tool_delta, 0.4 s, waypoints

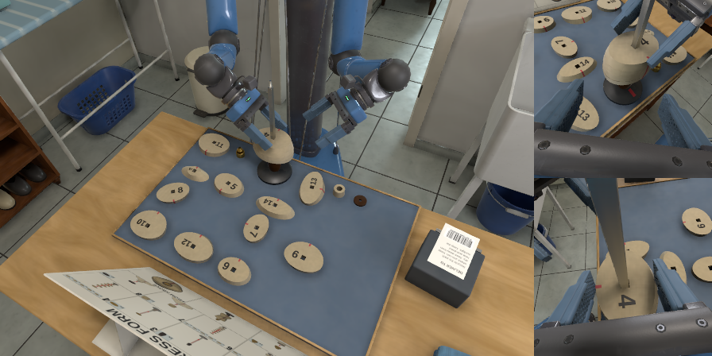R -15 668 676, 67 61 -41, -47 -7 -88, 72. L 92 667 691, -81 54 -20, -24 0 97, 93. Base. Camera 821, -4 78 63, 100 5 0

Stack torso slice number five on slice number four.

R499500501500500500517 L500500500 B500500500
